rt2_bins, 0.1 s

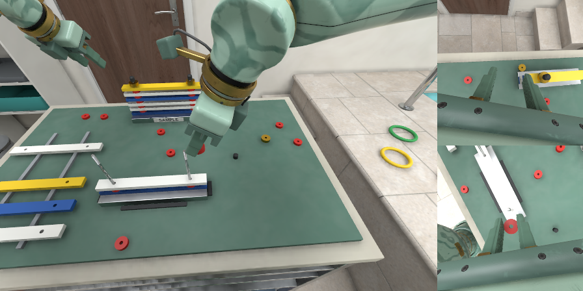R 412 21 184, 11 38 -92, 97 -25 1, 23. L 716 306 209, 56 -15 -82, -26 -97 0, 44. Base. Head -4 46. Camera 175 -5 423, 69 -5 -73, -7 -100 0

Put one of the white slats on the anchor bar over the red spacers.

0 129 132 128 128 128 128 214 129 131 124 128 128 128 153 128 128 128 128 128
